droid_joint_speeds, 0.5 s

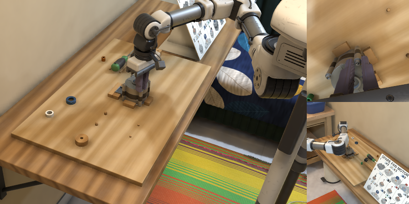R joints 49 99 -88 123 -82 86 77, 635 91 99, 0 0 -100, 5 100 0, 14. Torso joints 620. Base. Camera -33 1008 898, 44 -66 -60, -79 -61 9

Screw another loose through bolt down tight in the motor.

[-0.01, -0.11, 0.06, -0.01, -0.05, 0.12, -2.21, 0.88, 0.000, 0.000, 0.000, 0.000]
